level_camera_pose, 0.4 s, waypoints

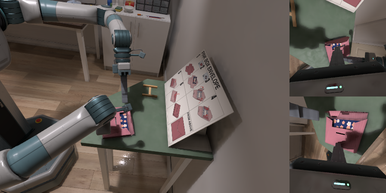R -107 577 418, -10 86 49, 18 50 -85, 0. L -26 516 495, 13 86 -50, 16 -51 -84, 0. Base. Camera 611, 9 70 71, 99 -12 0
R473644355490586549518550415000 L494629374513586450516449416000 B500500500

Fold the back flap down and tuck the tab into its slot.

R473645354490587549518550415000 L507635371518586452513449415000
